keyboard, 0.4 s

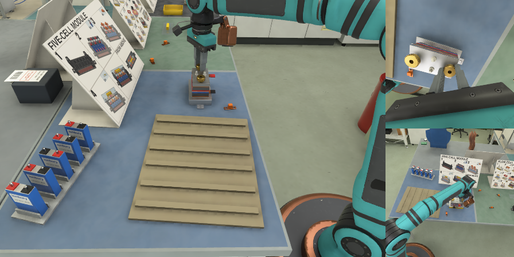R 36 444 869, 0 100 0, -53 0 85, 25. Base. Camera 541, 1 65 76, 100 -2 0

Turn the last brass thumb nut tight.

> z15
